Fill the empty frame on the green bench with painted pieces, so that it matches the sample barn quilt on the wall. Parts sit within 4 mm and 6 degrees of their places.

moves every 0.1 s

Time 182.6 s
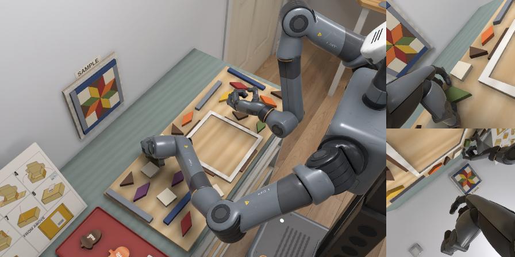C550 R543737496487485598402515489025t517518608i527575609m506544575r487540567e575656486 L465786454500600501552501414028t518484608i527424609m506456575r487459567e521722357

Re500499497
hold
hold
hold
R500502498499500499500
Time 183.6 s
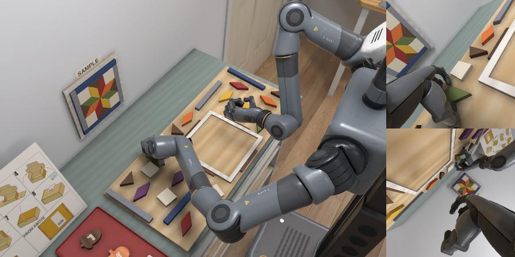C550 R538742484483508598404519481025t517518608i527575609m506544575r487540567e576662497 L465786454500600501552501414028t518484608i527424609m506456575r487459567e521722357

R477489476480495499500e516530551
R472477489482497503500e522534553
R470467507485499506500e529536552
R472461526490501509500e535534549
R477458542495503510500e540533544
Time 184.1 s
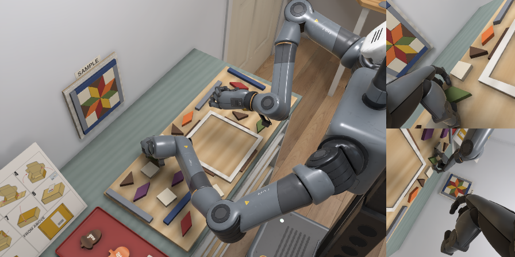C550 R524728486479533592403505476025t517518608i527575609m506544575r487540567e589679524 L465786454500600501552501414028t518484608i527424609m506456575r487459567e521722357

R484459553499505510500e542531537
R492463557503507509500e539523529
R499468553505507508500e535518522
R503476542505506506500e527513515
R503485528504505503500e516509508
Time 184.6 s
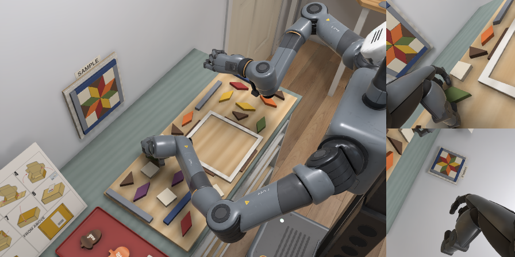C550 R522711512486527595401493487025t517518608i527575609m506544575r487540567e608691538 L465786455500600501552501414028t518484608i527424609m506456575r487459567e521722357

R502492513503502502500
hold
R500500500501500500500
hold
R500500500
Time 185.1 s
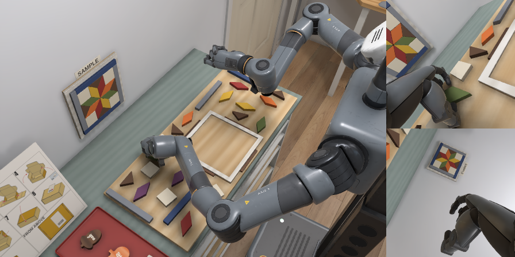C550 R522710514487525596401493488025t517518608i527575609m506544575r487540567e610692539 L465786454500600501552500414028t518484608i527424609m506456575r487459567e521722357

hold
R500499501
R499497502501498500500e503503502
R498495504501497501500e508508503
R499493507502496501500e511510504
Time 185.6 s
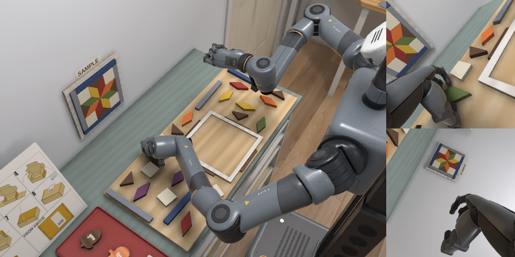C550 R521709515484524596401492485025t517518608i527575609m506544575r487540567e612693540 L465786454500600501552501414028t518484608i527424609m506456575r487459567e521722357

R499490510504495502500e513509504
R500488512506495502500e518511506
R500483514508494502500e521513506
R502480517510494502500e523513505
R505478519513494502500e527513505
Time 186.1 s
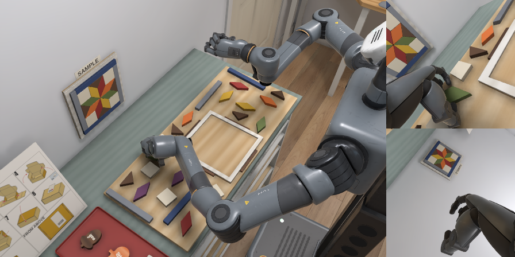C550 R521700523474510596404492474025t517518608i527575609m506544575r487540567e622699543 L465786454500600501552500414028t518484608i527424609m506456575r487459567e521722357

R508475521517494502500e532513505
R511471522521495502500e534511504
R515468521525496501500e536510502
R518467519530497500500e539506501
R521466514535498498500e540504499
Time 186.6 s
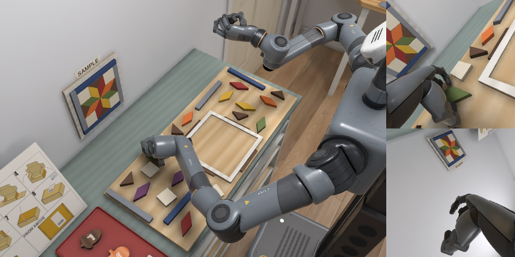C550 R529682534466467588406507466025t517518608i527575609m506544575r487540567e641704544 L465786454500600501552500414028t518484608i527424609m506456575r487459567e521722357

R522467507539499496500e539502497
R523469500543500494500e540498495
R522473491547501492500e540492494
R519480481550501490500e538486493
R515489471553501488500e535484492
